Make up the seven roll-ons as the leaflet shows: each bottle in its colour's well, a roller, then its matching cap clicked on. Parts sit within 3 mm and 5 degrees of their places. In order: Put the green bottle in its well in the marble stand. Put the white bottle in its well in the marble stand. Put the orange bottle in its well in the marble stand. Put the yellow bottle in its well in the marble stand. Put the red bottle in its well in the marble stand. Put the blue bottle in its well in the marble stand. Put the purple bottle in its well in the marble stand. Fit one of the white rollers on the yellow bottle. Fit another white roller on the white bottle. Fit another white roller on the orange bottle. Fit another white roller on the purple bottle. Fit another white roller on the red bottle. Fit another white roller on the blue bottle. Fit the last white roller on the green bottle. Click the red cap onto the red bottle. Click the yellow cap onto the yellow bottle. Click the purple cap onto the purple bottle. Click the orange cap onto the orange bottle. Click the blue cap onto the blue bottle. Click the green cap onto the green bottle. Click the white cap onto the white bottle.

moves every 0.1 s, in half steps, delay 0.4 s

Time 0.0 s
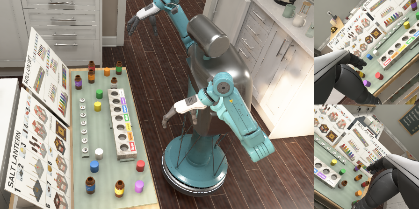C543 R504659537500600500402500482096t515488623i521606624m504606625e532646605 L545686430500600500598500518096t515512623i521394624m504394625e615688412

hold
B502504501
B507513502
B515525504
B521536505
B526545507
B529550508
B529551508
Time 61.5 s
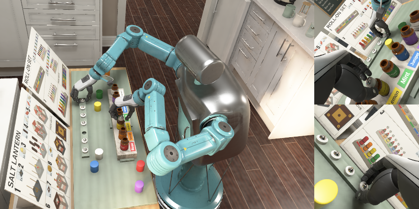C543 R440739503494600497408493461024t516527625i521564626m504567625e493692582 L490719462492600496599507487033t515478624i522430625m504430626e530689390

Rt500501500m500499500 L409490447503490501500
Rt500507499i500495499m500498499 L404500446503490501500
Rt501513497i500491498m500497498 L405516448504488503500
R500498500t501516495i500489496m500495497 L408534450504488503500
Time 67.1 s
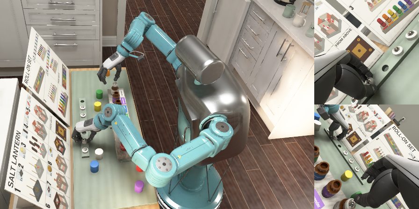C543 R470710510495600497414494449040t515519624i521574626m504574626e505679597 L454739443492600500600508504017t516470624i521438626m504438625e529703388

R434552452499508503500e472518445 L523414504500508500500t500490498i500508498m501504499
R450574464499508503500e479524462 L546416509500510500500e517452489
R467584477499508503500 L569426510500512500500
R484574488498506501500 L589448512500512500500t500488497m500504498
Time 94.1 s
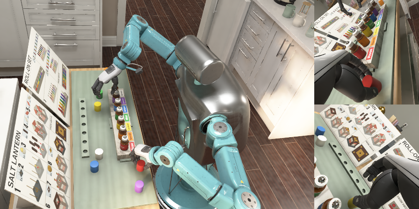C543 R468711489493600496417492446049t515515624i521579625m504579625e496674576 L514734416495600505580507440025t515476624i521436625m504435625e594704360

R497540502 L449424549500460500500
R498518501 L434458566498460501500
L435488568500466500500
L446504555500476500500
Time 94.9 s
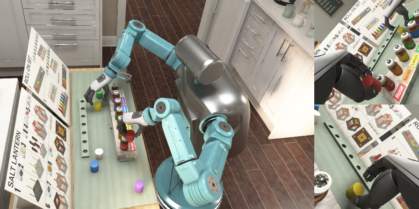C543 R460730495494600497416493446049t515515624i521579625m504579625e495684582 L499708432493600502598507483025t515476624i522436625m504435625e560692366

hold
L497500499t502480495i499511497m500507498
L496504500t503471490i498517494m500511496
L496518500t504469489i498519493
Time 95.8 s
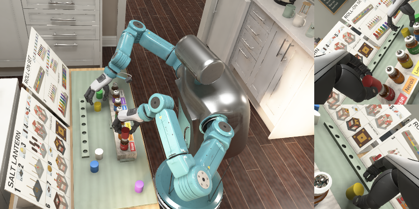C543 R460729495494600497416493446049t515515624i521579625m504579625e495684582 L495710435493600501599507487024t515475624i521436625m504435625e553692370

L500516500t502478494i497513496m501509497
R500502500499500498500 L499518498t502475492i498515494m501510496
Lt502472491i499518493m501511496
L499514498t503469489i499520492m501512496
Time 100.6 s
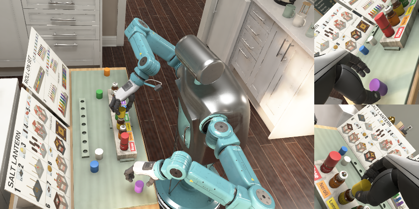C543 R490709461495600496416494446026t516525624i521566625m504566625e498664548 L514730393493600503595507470049t515485624i521421626m504421625e605702362

R500536500
R500528500
R500522500
R500516500
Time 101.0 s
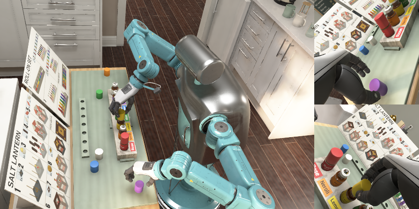C543 R490713461495600496416494446024t516526624i521565625m504566626e497666548 L514730393493600503595507470049t515485624i521421626m504421625e605702362

R498518501t502525492i499486495m500489496
Rt502528491i499484495m500488496
R498514501t503531489i499483494m500488495
R498502501
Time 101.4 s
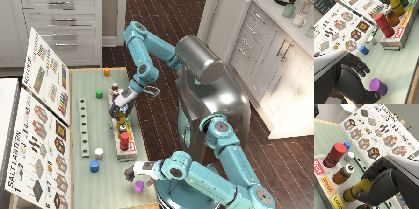C543 R490718461494600496416493446024t516526624i522565625m504566626e495668548 L514729393493600503595507470049t515485624i521421626m504421625e605702362

R498492501i498483494e507488501
R500490500e507488501
Rt502528491i498485495m501489496
Rt501522493i500488496m501491497
hold
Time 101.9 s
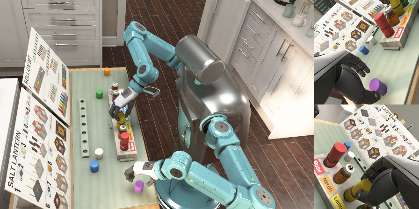C543 R490718461495600496416493446024t516526624i522564625m503565625e495669548 L514730393493600503595507470049t515485624i521421626m504421625e605702362

Ri500488496
hold
R500502500t501511497i499494498m500495498 L500508500t500495500i501506500m500505500
R500506500t500499500i500499500m500499500 L500524500
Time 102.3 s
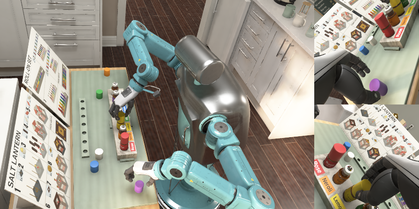C543 R490717461495600496416494446024t516526624i521565625m503566625e496667548 L514729393493600503595507470049t515485624i521421626m504421625e605702362

R500506500i500501500m500501500 L501534502t500495500m500505500
Rt500499500i500502500m500502500 L501532502t500496500i500506500m500505500
Rt500499500i500502500m500503500 L500522500t500496500i500506500m500505500
Rt500498500i500503500m500503500 L500510500t500496500i500506500m500505500
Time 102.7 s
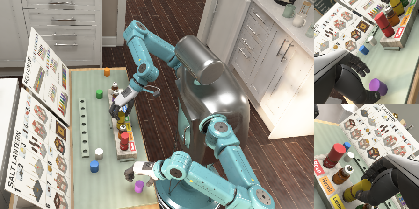C543 R490717461495600496416494446025t516526624i521565625m504566626e496667548 L514730393493600503595507470048t515484624i521422626m504422625e605702362

Rt500492500i500508500m500508500 L500504500t500496500i500506500m500505500
Rt500491500i500511500m500510499 Lt500496500i500506500m500505500
R498492508 Lt500501500i500501500m500505500
R495476519t500497500 Lm500505500
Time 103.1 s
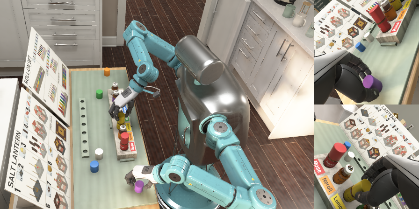C543 R490718461495600496416494446029t516523624i521567625m504568626e496668548 L514736393493600503595507470034t515479624i521430626m504429625e607702362

R488468545 Lt500495499i499506499m500500499
R478474576m501500500 Lt500488498i499509498m500501499
R472488598
R471496605e511516611 Lt501488497i500508497
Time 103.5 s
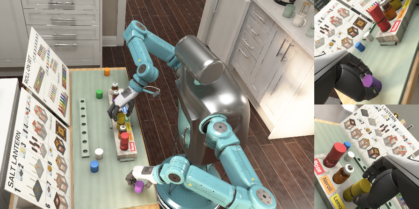C543 R490717462495600496416494446047t516515624i522577625m503577625e496667549 L514737393493600503595507470028t515477625i522434626m504434625e607702362

R471500605 L498488501t501488497i500509497m501503499
R471500605 L499464503
R470500606 L497436511500498500500
R470500606 L493410524500496500500m500503499
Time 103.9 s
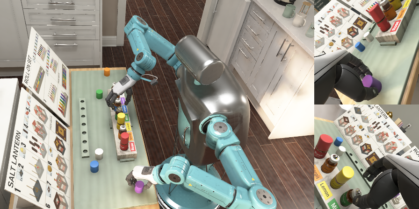C543 R486712476495600496416493446049t515515624i522579625m504579625e496668564 L514737393493600503595507470027t515476624i521435626m504434625e607702362

R470500606e547536593 L486404544500496500500
R470502606 L479410564500496500500t502487497i499509497e405488489
R470502606 L474426581500496500500t502485497i499510497m500504499e392474496
R472504607 L472442593500496500500t502484496i499511496
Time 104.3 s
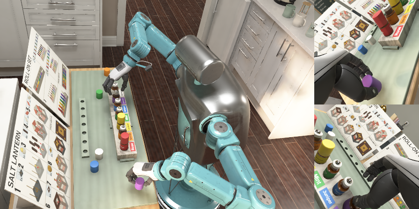C543 R480712498495600496416493445049t515515624i522579625m504579625e501675587 L514729394493600503595507470026t515476624i522435626m504434625e605702362

R471508605 L468458600499496498500i499511497
R471510605 L467472605500494500500m500505498
R471516605 L464480609
R470524603 L465488611500496500500e396454548
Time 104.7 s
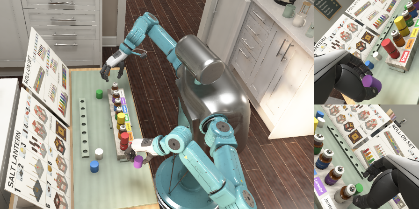C543 R474712521495600496417493445049t515515624i522579625m504579625e512683606 L510711407493600503596507473026t515476624i522436625m504434625e586699360

R473538595 L465494611500496500500e399456561
R476552589 L467498610501496502500e405460571
R480560568 L465500611501496502500e410466577
R489556538 L465500611501496502500e419464586
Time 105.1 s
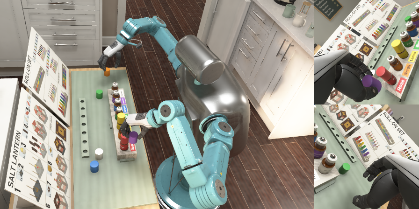C543 R468714543495600496416493446049t515515624i522579625m504579625e524694618 L503704429493600502597507477025t515475624i522436626m504434625e561692366

R497540515 L467502610500496500500
R500520504 L466502608500496500500
L464504609501496502500
L465506611501496502500
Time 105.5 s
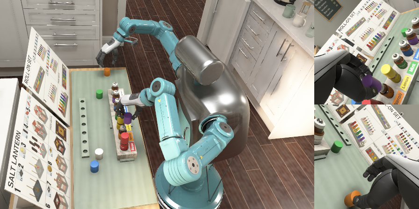C543 R463724561495600496416493446049t515515624i522579625m504579625e535702624 L496703452493600501598507480025t515475624i522436626m504434625e541683380

L467508610501496502500
L466512608501496502500e470486603
L471518592501496502500
L479524569
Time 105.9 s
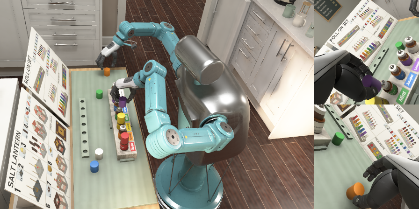C543 R462730564495600496416493445049t515515624i522579625m504579625e537703624 L489703476494600501598506483025t515475624i522436626m504434625e527677401

L486522540
L493512516t503486497i499510497m501503499
Lt502489498i499508498
hold
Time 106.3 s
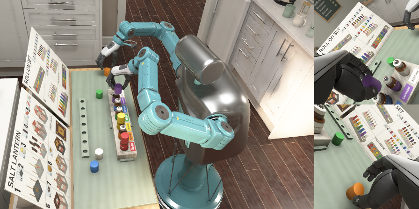C543 R462730564495600496416493446049t515515624i522579625m504579625e537702624 L482706498493600500599507486025t515475624i522436626m504434625e520674423

Lm500503499
Lt502486497i499510497
Lt502479494i498515495m500506498
L499502498t502478494
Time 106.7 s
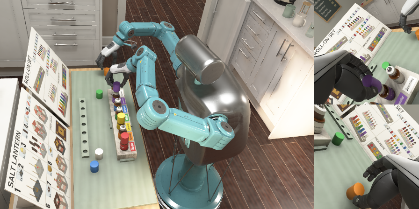C543 R462730563495600496416493446049t515515624i522579625m504579625e537702624 L480709503493600501599507486026t516476624i522436626m504434625e519676428

L499516498t502477494i499516495m500507498
L499532498
L500538500
L500536500
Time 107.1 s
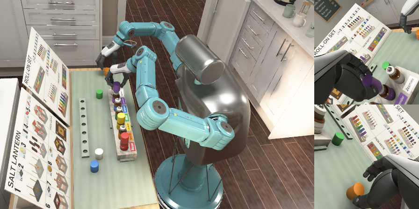C543 R462730563495600496416493446049t515515624i522579625m504579625e537702625 L480709503493600501599507486025t516475624i522436626m504434625e519676427

L500530500
L500522500
L500516500
L499518498t502475492i498518494m501508497
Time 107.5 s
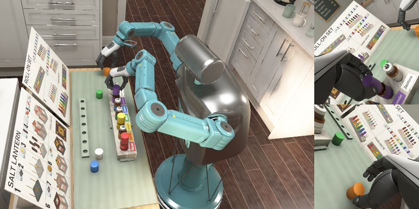C543 R462730563495600496416493446049t515515624i522579625m504579625e537702625 L480714503493600501599507486024t516475625i522436626m504435625e518679427

L499516498t502472490i498520493m501509497
L499514498t502469488i498522491m501510496
L499502498
L499490498i499522492
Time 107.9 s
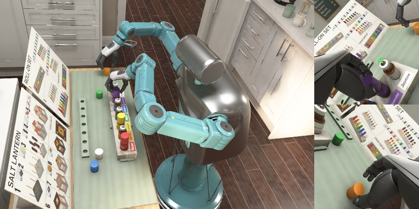C543 R462729564495600496416493446049t515515624i522579625m504579625e537702625 L480718503492600501599508487024t516475625i522436626m504435625e517681426

L499490498
Lt502472491i499519493m500509497
Lt501478493i498515494m500507497
hold
